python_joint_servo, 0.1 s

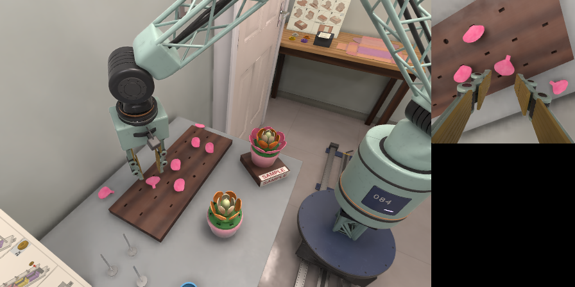R joints 51 45 81 -11 52 -101, 572 -741 72, -8 -13 -99, 83 -56 1, 50. Torso joints 7. Camera 907 -343 636, -65 -33 -68, -48 88 3
arm.servo_j([0.886, 0.784, 1.408, -0.185, 0.907, -1.755])
arm.gripper.move(0.050)
torso.move(0.007)

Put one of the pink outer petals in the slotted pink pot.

arm.servo_j([0.930, 0.796, 1.366, -0.043, 0.964, -1.755])
arm.gripper.move(0.053)
